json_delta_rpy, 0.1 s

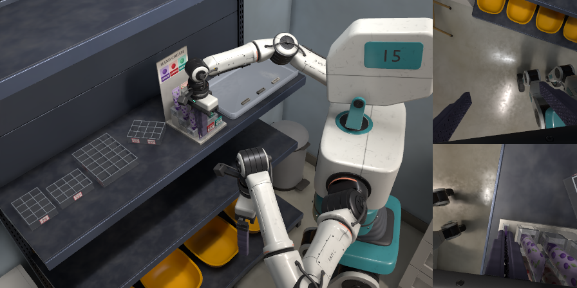R 557 -51 1042, 0 0 -100, 92 -40 0, 3. L 269 330 1106, 0 0 -100, 0 -100 0, 128. Base. Camera 93 974 2079, 27 -66 -70, -94 -33 -4

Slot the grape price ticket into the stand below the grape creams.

{"right": {"position": {"x": 0.0, "y": 0.5, "z": -0.3}, "grip": 0.10}}
